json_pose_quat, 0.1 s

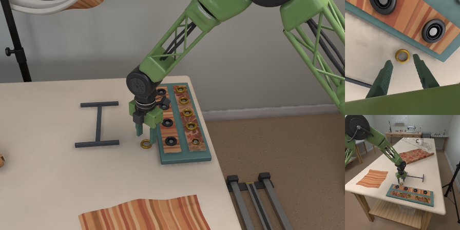R 853 53 32, 0 0 -100, -98 20 0, 52. Base. Camera 419 741 784, 34 -70 -62, -88 -47 4
{"arm": {"position": [0.853, 0.053, 0.032], "rotation": [0.001, 0.633, -0.774, 0.000], "gripper": 0.052}, "base": [0.000, 0.000, 0.000]}

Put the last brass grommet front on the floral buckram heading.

{"arm": {"position": [0.853, 0.053, 0.024]}}
